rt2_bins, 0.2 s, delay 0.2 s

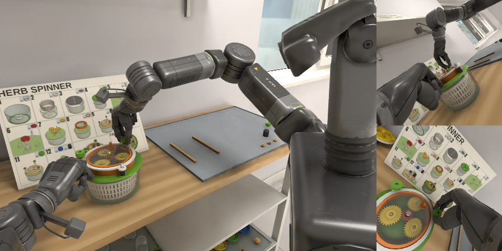R 581 -175 130, 0 0 -100, 88 -48 0, 15, tips 14 30 124, 24 59 126, 6 61 125, -10 41 57, -21 41 52. L 578 -9 96, 15 -75 -64, -12 63 -77, 0, tips 21 -44 80, 17 -51 125, 6 -44 74, -10 -40 66, -22 -39 60. Base. Camera 182 385 467, 30 -86 -40, -94 -34 2

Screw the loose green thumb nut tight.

0 128 129 128 128 128 43 254 129 133 126 128 126 128 128 126 128 128 129 127 128 128 128 127 128 129 128 128 128 255 128 128 128 128 128 128 128 128 128 128 128 128 128 128 128 128 128 128
